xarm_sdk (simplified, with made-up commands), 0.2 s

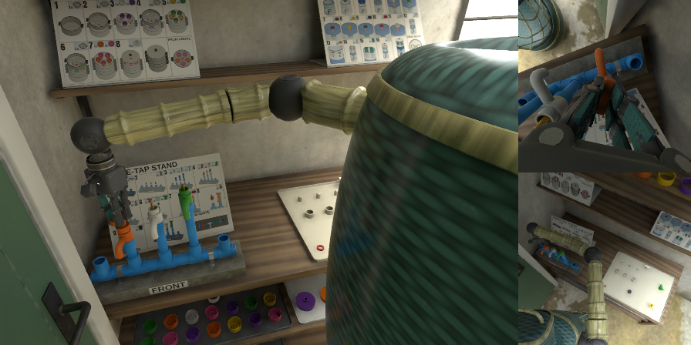R 643 434 257, 0 0 -100, 73 68 0, 14. Base. Camera -90 328 722, 81 -34 -48, -41 -91 -4
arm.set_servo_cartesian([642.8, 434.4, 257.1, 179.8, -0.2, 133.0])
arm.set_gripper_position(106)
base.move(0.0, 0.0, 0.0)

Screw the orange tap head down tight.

arm.set_servo_cartesian([643.4, 434.2, 251.0, 179.8, -0.2, 110.3])
arm.set_gripper_position(2)
